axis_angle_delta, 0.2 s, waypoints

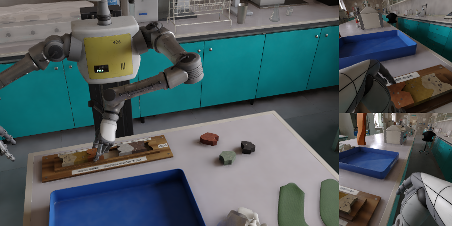R 532 -433 972, -4 50 -86, 100 0 -5, 56, tips 11 2 134, 16 100 136, 7 47 80, -11 44 71. L 539 -138 889, -3 -48 -88, -100 -2 4, 36, tips 13 -14 133, 16 -83 135, 7 -48 68, -12 -46 60. Base. Camera 1639 -133 1799, -80 23 -56, 27 96 0

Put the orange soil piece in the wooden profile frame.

right position: 0.0 0.0 0.0; thumb: 0.0 0.0 0.0; index: 0.0 0.0 0.0; middle: 0.0 0.0 -0.1; ring: 0.0 0.0 0.0
left position: 0.0 -0.1 0.3; rotation: -0.08 0.93 -0.36 0.4; gripper: 3.5; thumb: 0.0 -0.1 0.0; index: 0.0 -0.1 0.0; middle: 0.0 0.0 0.0; ring: 0.0 0.0 0.0
base: 0.0 0.0 0.0
